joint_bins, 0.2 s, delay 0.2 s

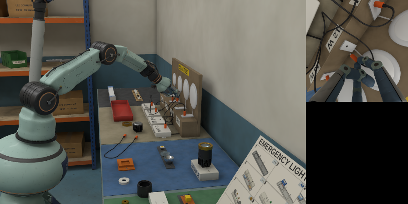R joints -40 53 56 -55 32 70, 664 458 171, 71 12 -69, 69 9 72, 16, tips 0 28 101, 7 6 148, -10 6 147. Torso joints 251. Base. Camera 180 -1383 673, 18 95 -27, 98 -19 0

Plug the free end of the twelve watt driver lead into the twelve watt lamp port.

128 128 128 128 128 128 3 128 128 128 128 128 128 128 128 128 128 128 128 128
